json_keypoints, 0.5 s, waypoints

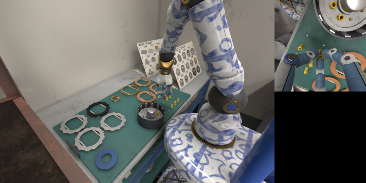R 358 -110 101, -2 0 -100, 100 4 -2, 7, tips 0 -12 147, 10 6 146, -10 6 147. Base. Camera 40 482 562, 55 -63 -54, -76 -65 -1
{"arm": {"points": [360.8, -109.7, 221.2, 344.5, -110.7, 101.5, 371.9, -109.5, 100.9], "thumb": [0.0, -11.6, 146.6], "index": [10.4, 6.2, 146.5], "middle": [-10.0, 5.6, 146.6]}, "base": [0.0, 0.0, 0.000]}

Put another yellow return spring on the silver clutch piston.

{"arm": {"points": [332.3, 1.8, 234.5, 311.4, 0.9, 115.9, 331.3, 1.8, 114.1], "thumb": [0.0, -6.9, 144.5], "index": [3.8, 2.6, 142.8], "middle": [-3.7, 2.2, 143.2]}, "base": [-0.1, -0.1, 0.000]}
